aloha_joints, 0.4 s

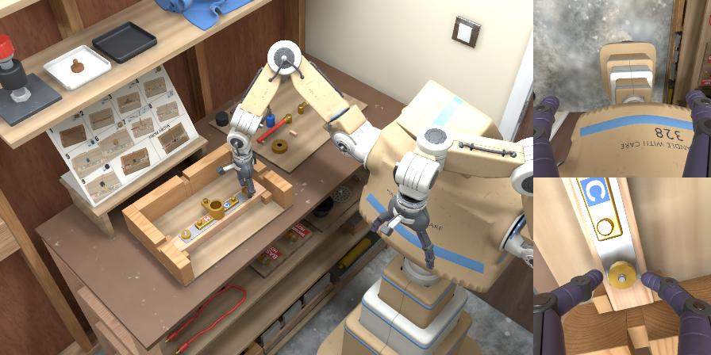R joints -3 133 -35 120 -36 20 -131, 216 -549 79, 0 0 -100, -36 -93 1, 39, tips 0 -28 146, 0 28 147. L joints 170 -11 -124 76 -66 87 -100, 280 44 395, 0 0 -100, 0 -100 0, 126, tips 0 75 146, 0 -74 147. Torso joints 487. Base. Camera 995 382 1446, -46 -49 -74, -70 72 -4
[2.965, -0.199, -2.170, 1.319, -1.158, 1.510, -1.744, 1.00, 0.000, 0.075, 0.146, 0.000, -0.074, 0.147, -0.050, 2.316, -0.618, 2.095, -0.635, 0.344, -2.293, 0.31, 0.000, -0.028, 0.146, 0.000, 0.028, 0.147, 0.487, 0.000, 0.000, 0.000]

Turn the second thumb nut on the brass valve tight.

[2.965, -0.198, -2.170, 1.319, -1.158, 1.510, -1.744, 1.00, 0.000, 0.075, 0.146, 0.000, -0.074, 0.147, -0.066, 2.306, -0.628, 2.093, -0.611, 0.329, -2.443, 0.31, 0.000, -0.028, 0.146, 0.000, 0.028, 0.147, 0.487, 0.000, 0.000, 0.000]
